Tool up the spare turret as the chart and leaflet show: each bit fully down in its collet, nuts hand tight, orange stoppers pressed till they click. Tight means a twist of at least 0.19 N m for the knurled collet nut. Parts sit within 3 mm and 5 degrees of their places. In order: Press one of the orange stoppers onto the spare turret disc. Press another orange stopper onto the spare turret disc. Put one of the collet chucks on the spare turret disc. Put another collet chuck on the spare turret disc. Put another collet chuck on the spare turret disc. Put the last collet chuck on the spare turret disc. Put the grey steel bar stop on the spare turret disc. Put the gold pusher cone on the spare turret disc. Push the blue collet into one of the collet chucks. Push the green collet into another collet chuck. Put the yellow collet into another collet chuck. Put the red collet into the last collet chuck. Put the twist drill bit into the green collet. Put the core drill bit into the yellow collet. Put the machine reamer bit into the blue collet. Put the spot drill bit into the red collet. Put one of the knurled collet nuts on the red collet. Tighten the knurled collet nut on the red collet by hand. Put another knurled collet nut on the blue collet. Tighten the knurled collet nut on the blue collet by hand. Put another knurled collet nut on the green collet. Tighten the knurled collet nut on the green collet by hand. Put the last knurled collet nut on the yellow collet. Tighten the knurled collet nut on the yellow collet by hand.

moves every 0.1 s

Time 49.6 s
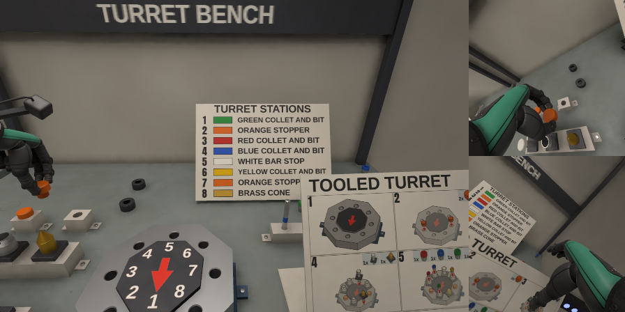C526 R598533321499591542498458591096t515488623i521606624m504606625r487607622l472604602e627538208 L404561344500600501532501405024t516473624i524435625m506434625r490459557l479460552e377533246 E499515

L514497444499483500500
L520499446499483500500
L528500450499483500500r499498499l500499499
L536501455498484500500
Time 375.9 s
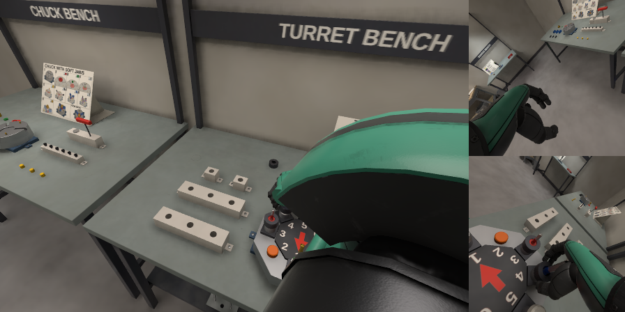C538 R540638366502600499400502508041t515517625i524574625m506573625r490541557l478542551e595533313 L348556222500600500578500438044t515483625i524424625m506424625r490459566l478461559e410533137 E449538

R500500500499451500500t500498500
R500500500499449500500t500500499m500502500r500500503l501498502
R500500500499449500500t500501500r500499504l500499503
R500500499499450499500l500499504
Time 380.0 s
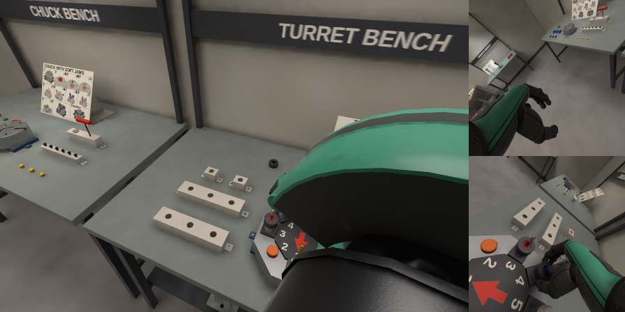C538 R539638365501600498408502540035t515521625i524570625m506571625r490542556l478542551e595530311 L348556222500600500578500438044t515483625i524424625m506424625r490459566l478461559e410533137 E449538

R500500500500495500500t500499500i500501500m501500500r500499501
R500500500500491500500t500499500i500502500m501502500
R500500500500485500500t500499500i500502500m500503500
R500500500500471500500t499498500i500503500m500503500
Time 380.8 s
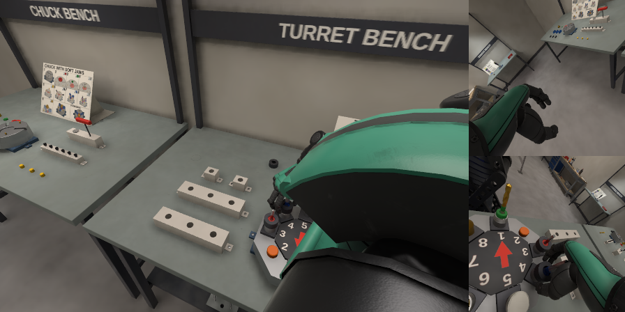C538 R540638365501600500410501456045t515516625i524575625m507576626r490541558l478542552e589537320 L348556222500600500578500438044t515483625i524424625m506424625r490459566l478461559e410533137 E449538

R500500499499449499500l501497505
R501500499499449499500m499500500r500500505l501498505
R501500500499449499500r500500504l500500503
R501500500499449499500l500500502
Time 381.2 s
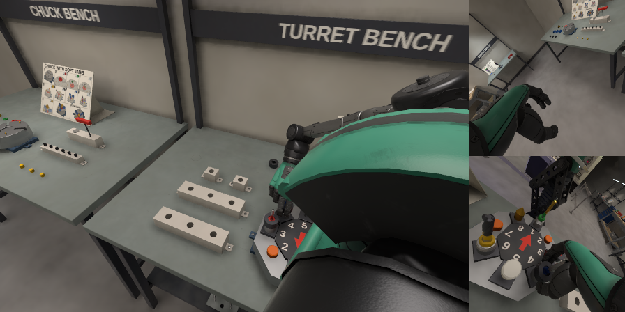C538 R540638365501600501455502411044t515517625i524576625m506576626r490540563l479540557e578539331 L348556222500600500578500438044t515483625i524424625m506424625r490459566l478461559e410533137 E449538

R501500500499450499500r500500502l500500502
R501500500499450499500r500500502
R500500500499451499500
R500500500500459499500
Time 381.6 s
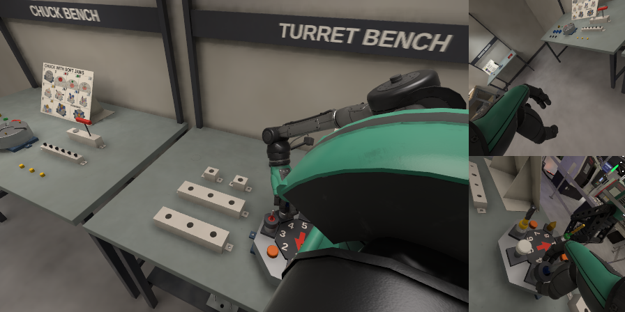C538 R540638365500600501524501403044t515517625i524576625m506576626r490540566l479540559e570541336 L348556222500600500578500438044t515483625i524424625m506424625r490459566l478461559e410533137 E449538

R500500500500470499500
R501500500500484499500
R501500500500494500500
R501500500500499500500
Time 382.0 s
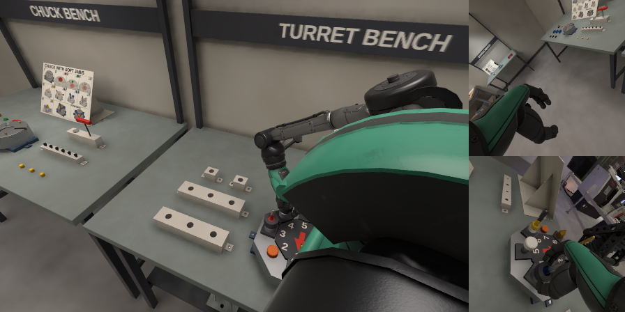C538 R540638365500600502551501414044t515517625i524576625m506576626r490540566l479540559e570541336 L348556222500600500578500438044t515483625i524424625m506424625r490459566l478461559e410533137 E449538

hold
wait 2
R500500499500502500500t500506500i500495500m500495500
R500500500500505500500
R500500500500509500500t500506500i500495500m500495500
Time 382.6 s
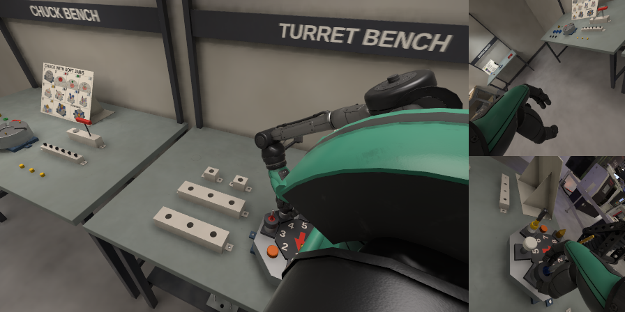C538 R540638365500600502549501413040t515519625i524574625m506574626r490540566l479540559e570541336 L348556222500600500578500438044t515483625i524424625m506424625r490459566l478461559e410533137 E449538

R500500500500515500500t500500499i500495500m500499500
R500500499501529500500t501505499i500498500m500498499
R500500499501542500500t502513497i499496499m500495498r500500498l500500499
R500500500500549500500t503520496i499493498m500492497r500500497l500500497
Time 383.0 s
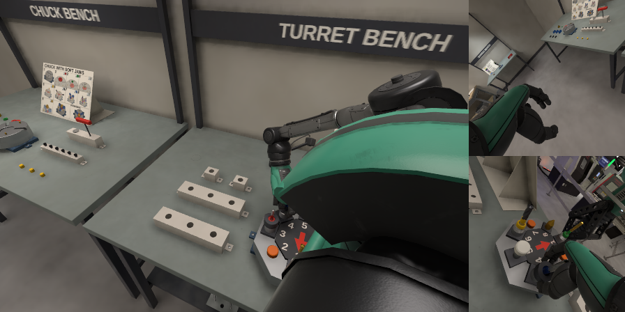C538 R540638365501600502520502402037t514519624i524571626m506571625r490540566l479540559e571541335 L348556222500600500578500438044t515483625i524424625m506424625r490459566l478461559e410533137 E449538

R500500500500551500500t504522495i499491498m500492498l501500497
R500500499501551501500m500492498r500500497
R500499499501551501500r500500497l501501498e526495479
R500500499501551501500i498491498l500500498
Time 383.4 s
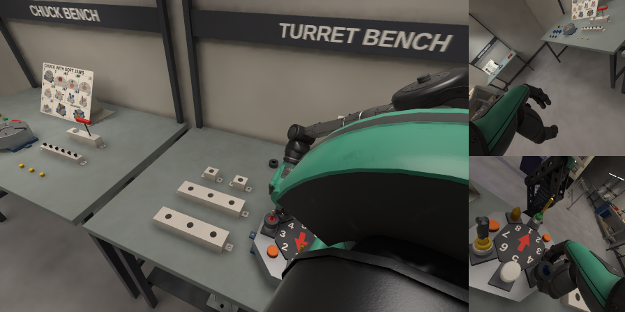C538 R540638365502600501450502414035t514521624i524571625m506571625r490540562l479540556e579539329 L348556222500600500578500438044t515483625i524424625m506424625r490459566l478461559e410533136 E449538

R500500499501550500500r500500497l500500498e530496472 Le500501501
R500500499501550500500r500500497l500500498
R500500499501551501500
R500500499501551501500r500501498l500501498
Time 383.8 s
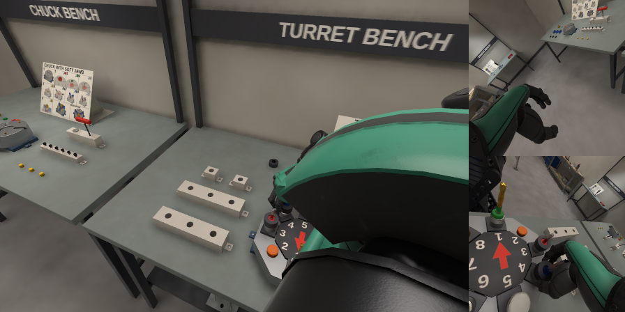C538 R540637365502600499403502478035t514521624i524571625m506571625r491540559l479540553e590536318 L348555222500600500578500438044t515483625i524424625m506424625r490459566l478461559e410533137 E449538

R500500500501549500500
R499499500501541500500
R499499500501530500500r499501499l500501499
R499500500501516501500
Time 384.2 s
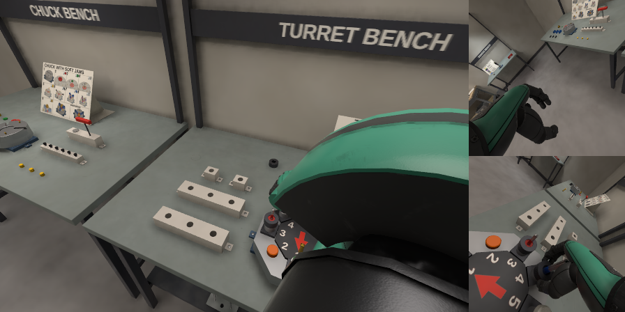C538 R540637366502600498407502536035t514521624i524571625m506571625r490541557l479541552e595530311 L348555222500600500578500438044t515483625i524424625m506424625r490459566l478461559e410533137 E449538

hold
R499499500500501500500t503518496i499492498m500494498r500501499l500500499
Rt503519496i499491498m500493498
Rt503518496i499492498m500494498r500501499
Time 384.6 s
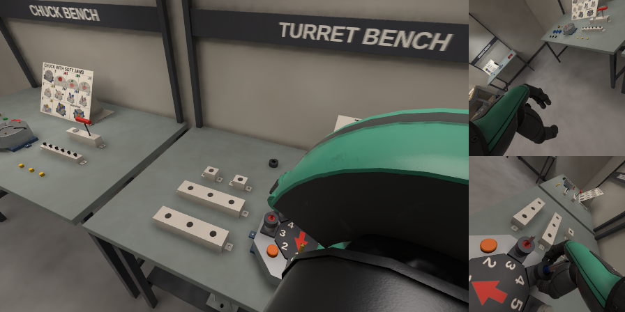C538 R540637366501600498409502541035t514521624i524571625m506571625r490542556l478542551e595529311 L348555222500600500578500438044t515483625i524424625m506424625r490459566l478461559e410533137 E449538

Rt503516497i499493498r500501499
Rt503518496i499492498
R499500500500499500500t501509498i499496499m500497499
R499500499500497500500t500501500i500500501m500500501r500499500
R499499499500493500500t500499500i500501500m500501500
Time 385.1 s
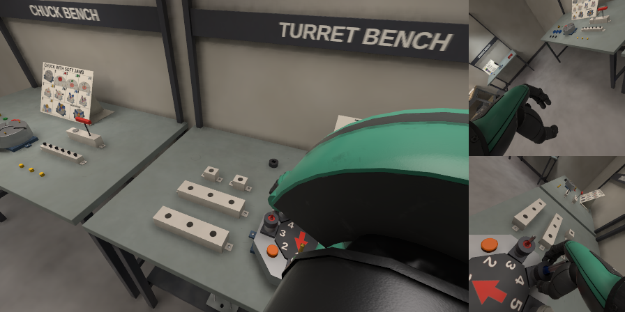C538 R539637365501600498407502538037t514519624i524571626m506571626r490542556l478542551e595530311 L348555222500600500578500438044t515483625i524424625m506424625r490459566l478461559e410533137 E449538

R500500499500489500500t500499500i500502500m500502500
R500500500500478500500t500499500i500502500m500502500
R500500500499464500500t500498500i500503500m500503500
R500500500499454500500i500503500m500503500
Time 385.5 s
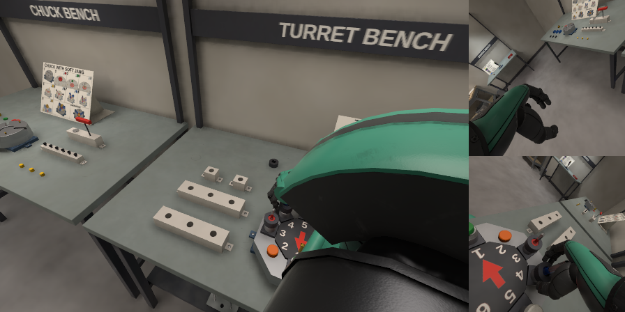C538 R539637365501600499400501499042t514517625i524574626m506574625r490542556l478542551e594534313 L348555222500600500578500438044t515483625i524424625m506424625r490459566l478461559e410533137 E449538

R501500500499450500500t500498500
R501500500499449500500
R501500499499449499500t500501500r500499502l500500503
R501500499500450499500r500499506l500499503
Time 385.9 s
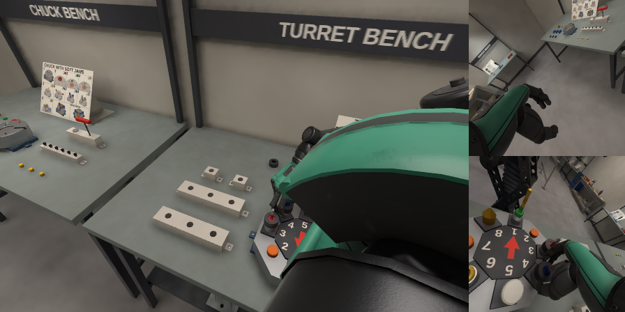C538 R540637365502600500426502433044t514517625i524576625m506576625r490541557l478542552e585538324 L348555221500600500578500438044t515483625i524424625m506424625r490459566l478461559e410533137 E449538

R500500499499450499500t501501500r500499505l501498506
R501500500499449499500l500499503
R501500500499449499500r500500505
R501500500499450499500l500500502
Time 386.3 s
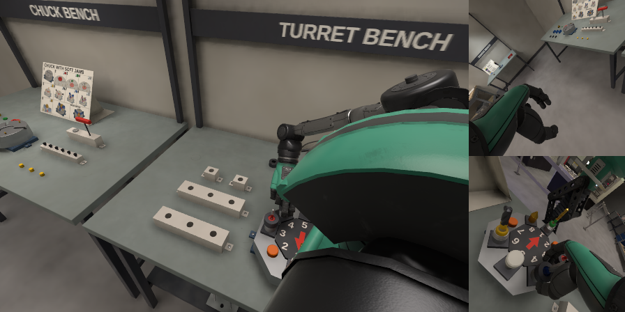C538 R540637365501600501480502402044t515517625i524576625m506576625r490540562l478540556e575540333 L348555222500600500578500438044t515483625i524424625m506424625r490459566l478461559e410533137 E449538

R500500500499450499500
R500500501500455499500r500500502e488499508
R500500500500464499500l500500501
R500500500500477500500
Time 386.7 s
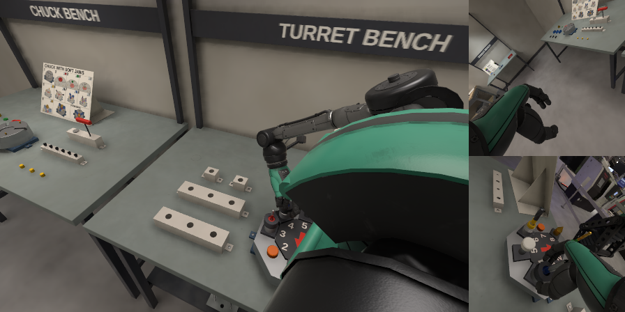C538 R540638365500600502546501411044t515517625i524576625m506576625r490540566l478540558e570541336 L348556222500600500578500438044t515483625i524424625m506424625r490459566l478461559e410533137 E449538

R500501500500489500500l501500501
Rl501499501
R500500500500500499500
hold
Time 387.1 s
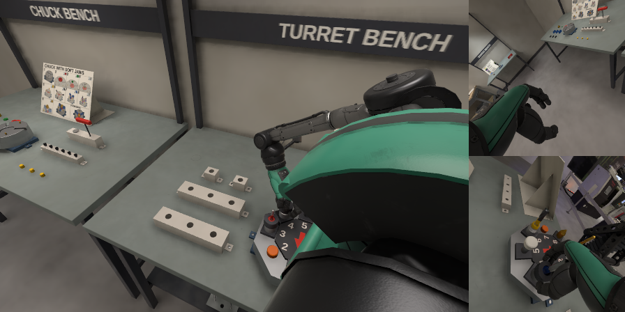C538 R540638365501600502551501414044t515517625i524576625m506576625r490540566l479539559e569541336 L348556222500600500578500438044t515483625i524424625m506424625r490459566l478461559e410533137 E449538

hold
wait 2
R501500499
hold
hold
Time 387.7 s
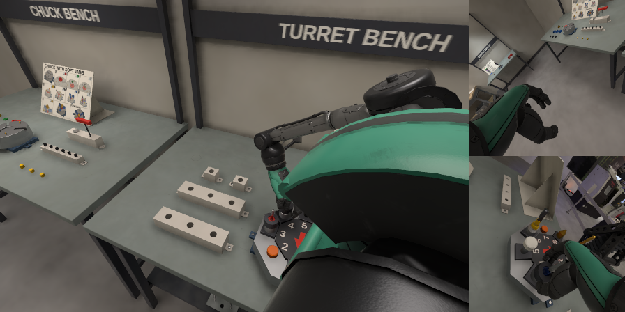C538 R540638365501600502551501414044t515517625i524576625m506576625r490540566l479539559e569541336 L348556222500600500578500438044t515483625i524424625m506424625r490459566l478461559e410533137 E449538

hold
R500499500500502500500t500506500i500495500m500495500
R500499500500505500500
R501500500500509500500t500502500i500495500m500495500
R501500500500515500500t500499500i500495500
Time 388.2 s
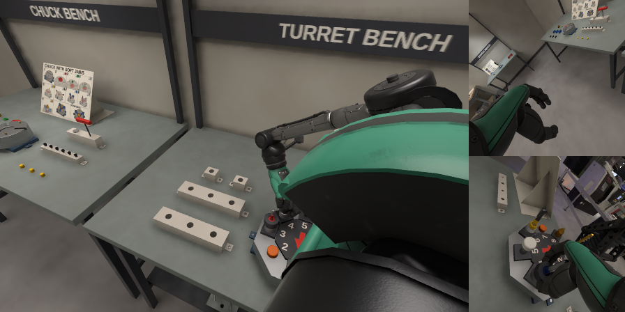C538 R540638365501600502545501410038t515519625i524571625m506572626r490540566l479539559e570541336 L348556222500600500578500438044t515483625i524424625m506424625r490459566l478461559e410533137 E449538

R501500499500529500500i500495500m500500499
R499500499501542501500i500497500
R499500500501549501500t501510498i499498499m500496499r500500499
R499500500501550500500t502518496i499495498m500493498r500500497l500500498
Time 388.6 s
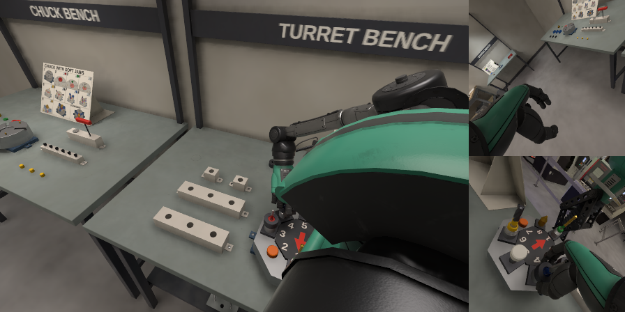C538 R540638365502600502502502400038t514517625i524569626m506571625r490540566l479539559e573540334 L348556222500600500578500438044t515483625i524424625m506424625r490459566l478461559e410533137 E449538

R500500500500550500500t502521495i499491497m500490497l501500497
R499499500501550501500t502519496r500500497e524496479
R499499500501551501500r500500497l501501497
R499500500501551501500r500500497
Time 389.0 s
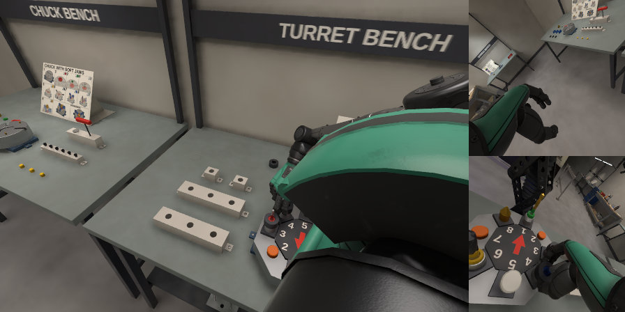C538 R540638365503600500428502431034t515521624i525568625m507571625r490540562l479539556e583538327 L348556222500600500578500438044t515483625i524424625m506424625r490459566l478461559e410533137 E449538

R500500500501550500500i498491498r500500497l500500498
R500499501501550500500r500500497l500500498e527493469
R500500501501550500500
R500500501502548501500m499490497r500501497l500501498
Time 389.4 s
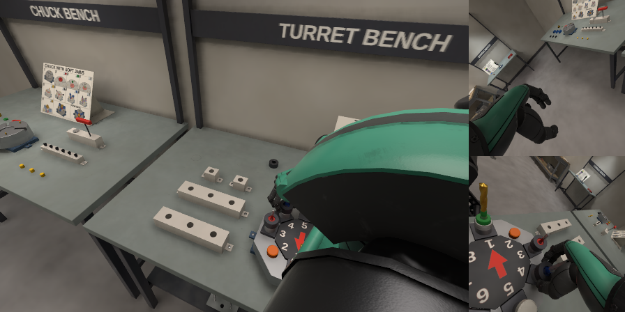C538 R540638365502600498400502496034t515521624i524569625m506571625r491540559l479540553e593535315 L348556222500600500578500438044t515483625i524424625m506424625r490459566l478461559e410533137 E449538

R501499501502540500500
R501499501501529500500
R500499501501516500500r499501499l500501499
hold
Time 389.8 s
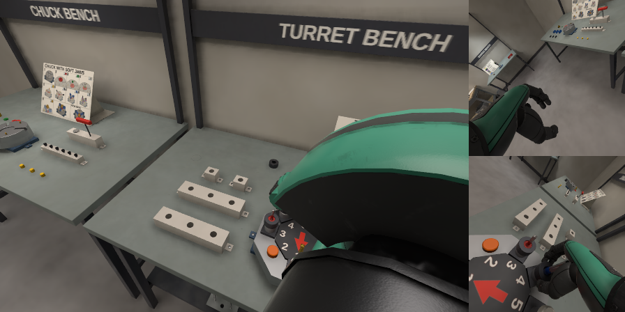C538 R540638365501600498408502540034t515521624i524569625m506571625r490541557l479541552e596531310 L348556222500600500578500438044t515483625i524424625m506424625r490459566l478461559e410533137 E449538

hold
Rt501518496r500501499
Rt500514497i499493498m500492498
R500500500500498500500t500505499i500498499m500497499
R500500500500495500500t500499500i500501500m500501500r500499500
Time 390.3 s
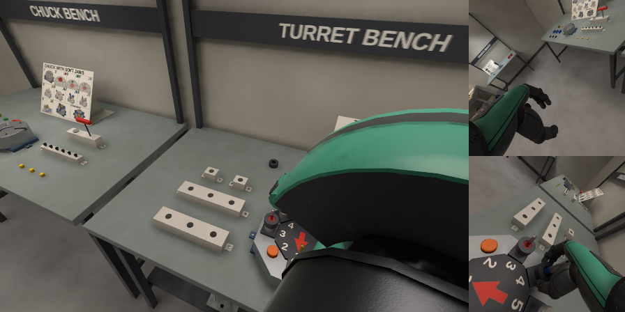C538 R540638365501600498408502540035t515520624i524569625m506571625r490542556l478541551e596531310 L348556222500600500578500438044t515483625i524424625m506424625r490459566l478461559e410533137 E449538

R500499500500490500500t500499500i500501500m500501500
R500500499500484500500t500498500i500502500m500502500
R500500499499471500500t499498500i500502500m500503500
R500500499499458499500t499497500i500503500
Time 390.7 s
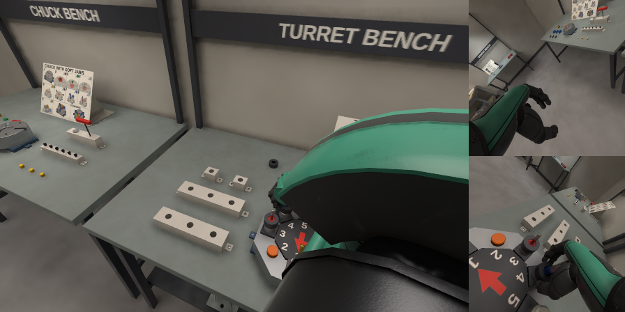C538 R540638365501600499401502516040t516518624i524572625m506573625r490541556l478541551e595534312 L348556222500600500578500438044t515483625i524424625m506424625r490459566l478461559e410533137 E449538

R500500499499451500500t500498500
R500500499499449500500t499500500i500503500m500501500r500500503l500499502
R500500500499449500500t500501500r500499503l500498505
R500500500499449499500r500499507l500499504
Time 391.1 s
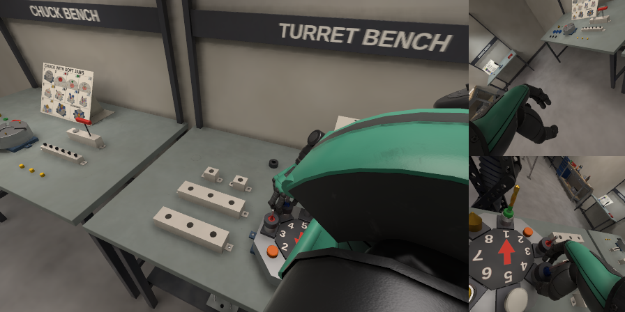C538 R540638365502600500415502448044t515517624i524575625m506575625r490541559l478540553e587538323 L348556222500600500578500438044t515483625i524424625m506424625r490459566l478461559e410533137 E449538

R500500500499449499500t500501500
R501499499499449500500l500500502
R501499499499449500500r500500502
R500500500499449499500r500500502
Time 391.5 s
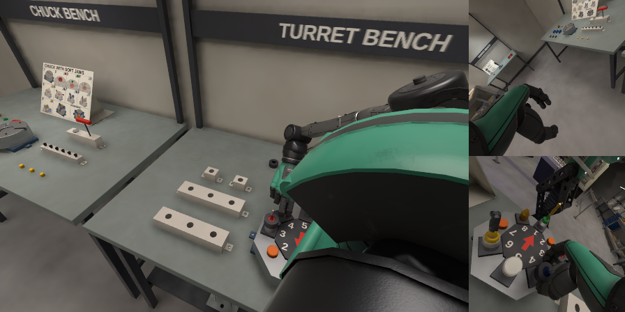C538 R540638365501600501471501404043t515517624i524575625m506575625r490540564l478540557e576540332 L348556222500600500578500438044t515483625i524424625m506424625r490459566l478461559e410533137 E449538

R500500500499449499500l501500502
R500500500499451499500
R500500500500460499500m500501500
R500500500500470499500l500500501
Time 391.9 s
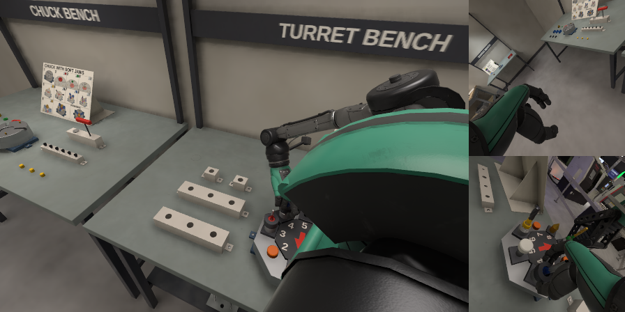C538 R540638365500600502537501407043t515517624i524575625m506575625r490540565l479540558e570541336 L348556222500600500578500438044t515483625i524424625m506424625r490459566l478461559e410533137 E449538

R500500500500483499500
Rl500499501
Rr500500501
hold
Rt500503500i499498500m500498500
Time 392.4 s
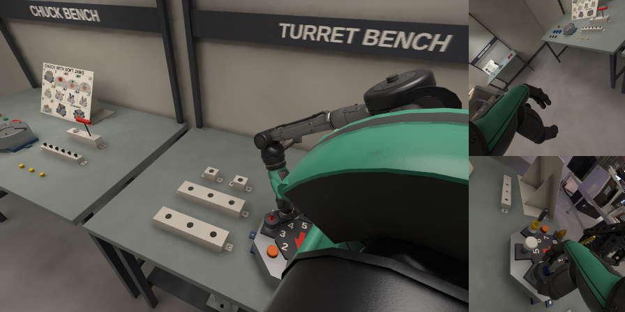C538 R540638365501600502551501414044t515517624i524575625m506576625r490540566l479539560e569541336 L348556222500600500578500438044t515483625i524424625m506424625r490459566l478461559e410533137 E449538

R500500500500502500500t500505500i499495500m500495500
R500500499500505500500t500505500
R500500499500509500500t500499500i500496500m500495500
R501500499500515500500t500499500i500501500m500495500
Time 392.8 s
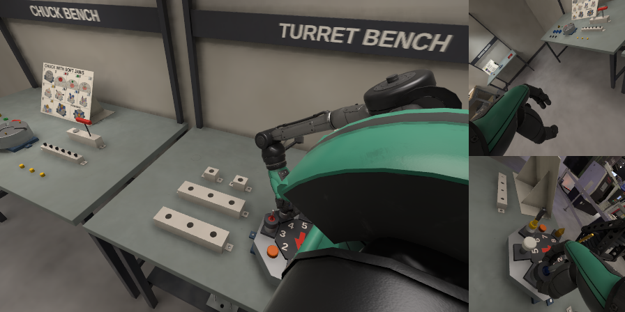C538 R540638365501600502546501411038t515519625i523572625m506572625r490540566l479539560e569541336 L348556222500600500578500438044t515483625i524424625m506424625r490459566l478461559e410533137 E449538

R501500500500529500500i500501500
R500500500501542500500t501505500i500499500m500499500
R500500500501549500500t501512498i500495499m500497498r500501498l500501498
R500500500501551501500t502518496i499491498m500493497r500500497l501500497
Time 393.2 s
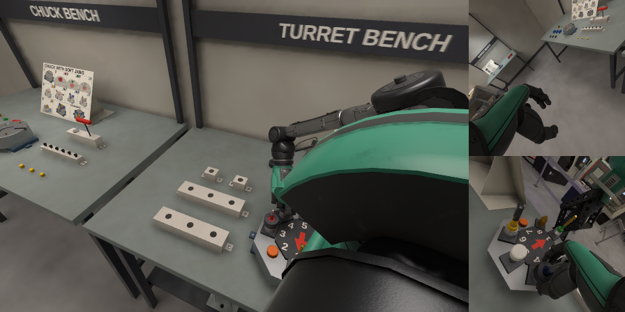C538 R540638365502600501493502400037t514519625i524571625m506570625r490540566l479539559e573540334 L348556222500600500578500438044t515483625i524424625m506424625r490459566l478461559e410533137 E449538

R500500499501551501500t502520495i499491498m500492497
R500499499501550501500i499491498m500491497r500500497l501501497e526496480
R500499499500550501500t503519496r500500497l501500497
R500500499500551501500t504519496r500500497e530497472 Le499501501
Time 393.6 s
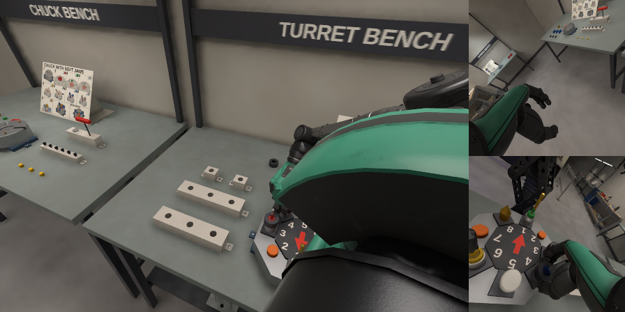C538 R540637365502600500429502430034t513520624i524570625m506570625r490540562l479540555e582538327 L348555221500600500578500438044t515483625i524424625m506424625r490459566l478461559e410533137 E449538

R500499499501551500500r500500497l500500498
R500500499501551500500
R500500499501551500500t504519496r500501497l500501498
R500499499501549500500
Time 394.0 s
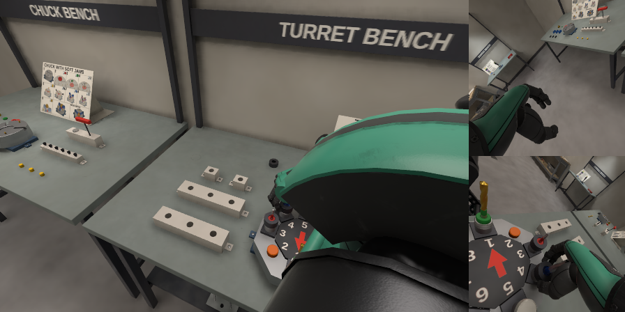C538 R540638365502600498400502496034t514520624i524570625m506570625r491540559l479540553e593535315 L348555221500600500578500438044t515483625i524424625m506424625r490459566l478461559e410533137 E449538

R500499499501540500500
R500499499501530501500r499501498l500501499
R500499499501517501500
hold
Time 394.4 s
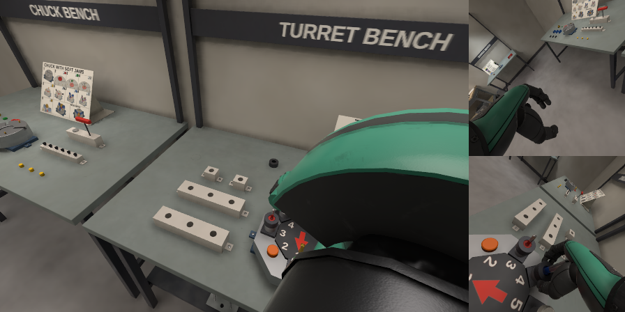C538 R540638365501600498408502539034t514521624i524570625m506570625r490541557l479541552e596530310 L348555221500600500578500438044t515483625i524424625m506424625r490459566l478461559e410533137 E449538

hold
R500499499500498499500t503512498i499494499m500494498r500501500
R500499499500495499500t501504500i500498500m500498500
R500499498500491500500t500499500i500501500m500501500r500499500
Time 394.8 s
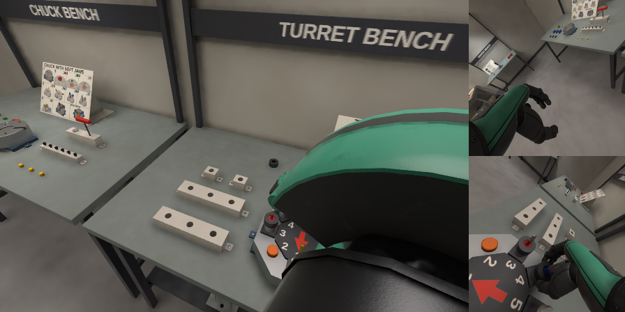C538 R540638365501600498408502539035t515520624i524570625m506570625r490542556l479541551e596530310 L348555221500600500578500438044t515483625i524424625m506424625r490459566l478461559e410533137 E449538

R500500498500485500500t499499500i500501500m500501500r500499500
R500500499499471500500t499498500i500502500m500502500
R500500499499457500500t500498500i500502500m500502500
R500500500499451500500t500497500i500503500
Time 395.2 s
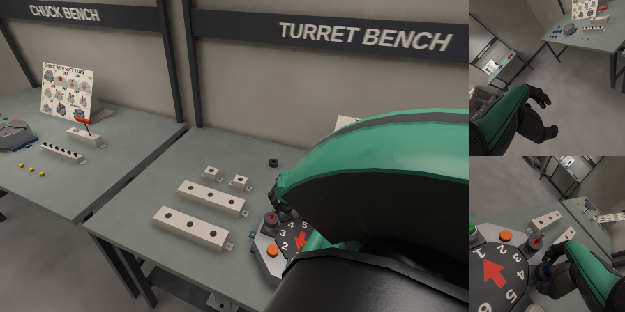C538 R540638365502600499400502508039t514518625i524572625m506573625r490541557l479541551e594535314 L348555222500600500578500438044t515483625i524424625m506424625r490459566l478461559e410533137 E449538

R500500501499450500500t500498500
R500500500499449500500t500499500m500501500
R500499500499449500500t500501500i500501500m500502500r500499502l500499504
R500499500499450500500t501501500r500499506l500499503
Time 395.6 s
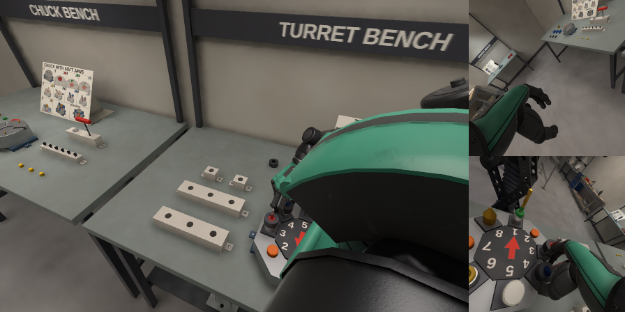C538 R540638365501600500426501433044t514516624i524575625m506575625r490541557l479541552e584538325 L348555221500600500578500438044t515483625i524424625m506424625r490459566l478461559e410533137 E449538

R501500500500450499500r500499505l501498504
R501500500500449499500i499501500l500499504
R500500501499449499500r500500502l500499504
R500500501499449499500r500500502l500500503e479500514
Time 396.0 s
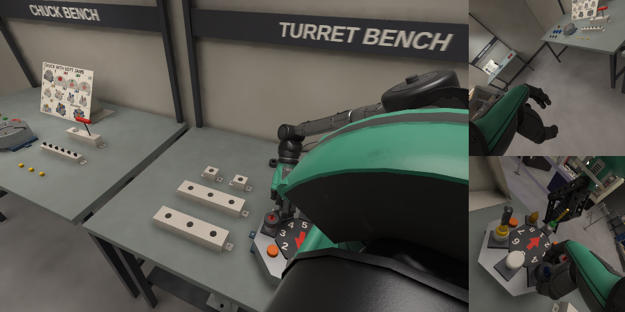C538 R540638365501600501489501401044t515517624i524576625m506576625r490540562l478539557e574540334 L348555221500600500578500438044t515483625i524424625m506424625r490459566l478461559e410533137 E449538

R500500501500451499500r500500502
R499499500500460499500r500500502
R500501500500470499500
R500500501500484500500r500501502l500500501
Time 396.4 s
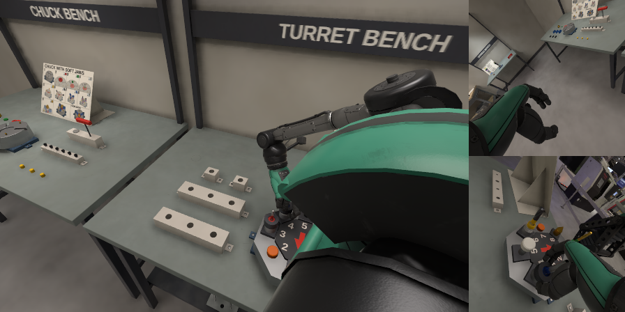C538 R540639365501600502546501411044t515517624i523576625m506576625r490539565l479539559e569541336 L348556222500600500578500438044t515483625i524424625m506424625r490459566l478461559e410533137 E449538

R500500500500494500500
hold
hold
R500500500500503500500t500503500i500498500m500497500
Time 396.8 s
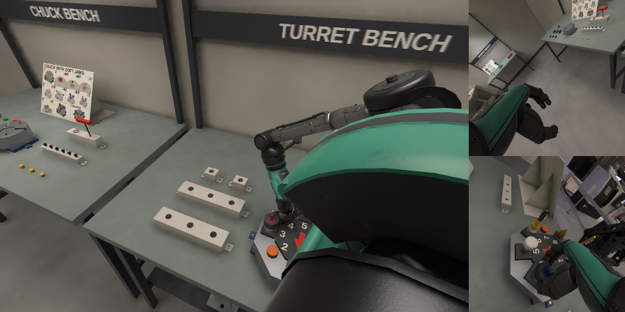C538 R540639365500600502551501414044t515517624i523576625m506576625r490540566l478539560e569541336 L348556222500600500578500438044t515483625i524424625m506424625r490459566l478461559e410533137 E449538

R500500500500505500500t500506500i500495500m500495500
R500500500500509500500
R500500499500515500500t500500499i500495500m501495500
R501500499500529500500t500499500i500495500m501499500
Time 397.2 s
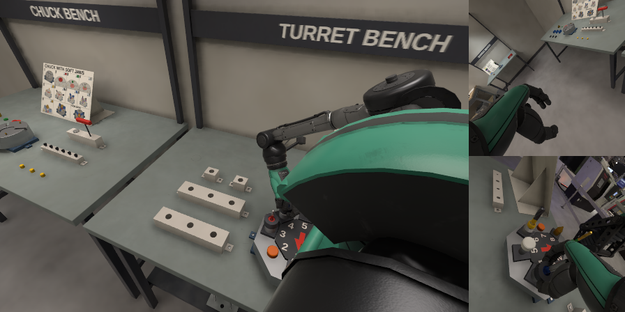C538 R540639365501600501539501408038t514519625i523571625m506572626r490540566l478539560e569541336 L348556222500600500578500438044t515483625i524424625m506424625r490459566l478461559e410533137 E449538

R500500499501542500500t501508499i500498500m500497499r500500499l501500499
R499500500501549500500t502517497i500497499m499495498r500500497l501500497
R499499500501550500500t503523495i499494498m499491497
R500499500500550501500t503521495i499492498r500500497e522496484
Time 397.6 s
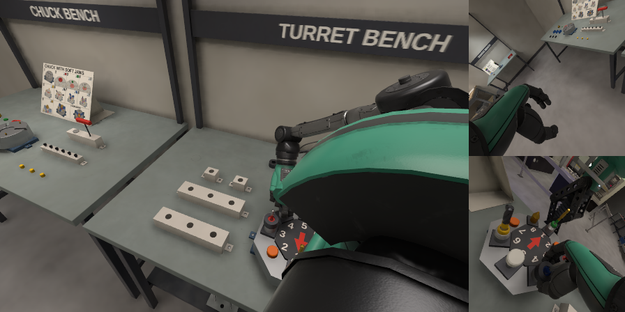C538 R540639365503600501475502403035t514521624i524571625m506571625r490540564l479539558e574540333 L348556222500600500578500438044t515483625i524424625m506424625r490459566l478461559e410533136 E449538

R500499499501551501500i499491498m500490497r500500497l501500497
R499499499501551501500e530497475 Le500500500
R499499499501550500500r500500497
R499500499501550501500r500500497l500500498
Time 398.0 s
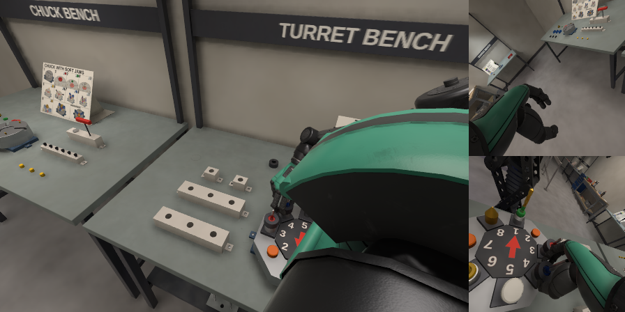C538 R540638365503600500422502438034t515521624i524570625m506571625r490540561l479539555e585538324 L348556221500600500578500438044t515483625i524424625m506424625r490459566l478461559e410532137 E449538

R500500499501550500500
R499499499501550500500r500501497l500500498
R499499500501549500500
R500499500501540501500
